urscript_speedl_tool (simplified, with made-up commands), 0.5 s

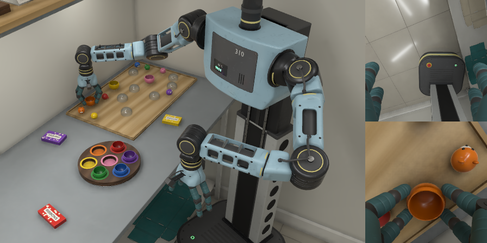R -396 1014 1531, 0 100 0, -95 0 -30, 36, tips 19 -26 131, 19 26 131, -19 26 131, -19 -26 131. L 38 916 858, 0 100 0, -64 0 77, 112, tips 19 66 131, 19 -66 131, -19 -66 131, -19 66 131. Base. Camera 1051, 1 59 80, 100 -2 0

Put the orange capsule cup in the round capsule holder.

right: speedl(in_tool([0.000, 0.000, -0.038, 0.00, -0.01, 0.00]), a=5)
right: rq_move(211)
right: set_thumb([0.000, 0.000, -0.003])
right: set_index([0.000, -0.015, -0.004])
right: set_middle([0.000, -0.004, -0.004])
right: set_ring([0.000, 0.005, -0.004])
left: speedl(in_tool([0.000, 0.000, 0.000, 0.00, 0.00, 0.00]), a=5)
left: rq_move(0)
left: set_thumb([0.000, 0.000, 0.000])
left: set_index([0.000, 0.000, 0.000])
left: set_middle([0.000, 0.000, 0.000])
left: set_ring([0.000, 0.000, 0.000])
set_base([0.000, 0.000, 0.000])
